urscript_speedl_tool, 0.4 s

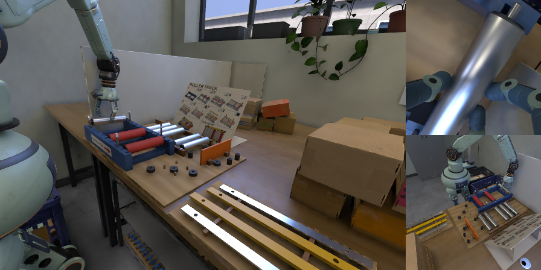R -443 264 887, -7 99 -8, -73 0 68, 34, tips 0 -34 146, 14 14 143, -16 14 143. Base. Camera 1108, 2 34 94, 100 -6 0

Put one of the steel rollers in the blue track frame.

speedl(in_tool([-0.007, -0.001, 0.027, 0.00, -0.10, 0.00]), a=5)
rq_move(220)
set_thumb([0.000, 0.000, 0.000])
set_index([0.000, 0.000, 0.000])
set_middle([0.000, 0.000, 0.000])
set_base([0.000, 0.000, 0.000])
